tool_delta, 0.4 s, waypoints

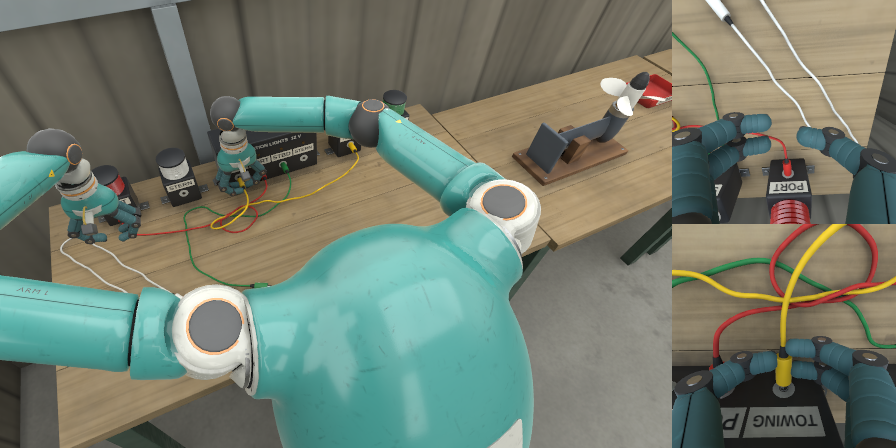R -219 764 712, -3 100 3, -89 -1 -46, 7, tips 0 -14 128, 12 9 130, -12 12 130. L -438 684 494, 0 100 1, -95 0 -31, 22, tips 0 20 130, 12 -19 130, -12 -19 131. Base. Camera 1614, 2 79 62, 100 -2 0

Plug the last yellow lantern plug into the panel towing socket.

R489500500500500500493t500510495i500493496m500492496 L500500500500500500501t500500500i500500500m500500500 B500500500
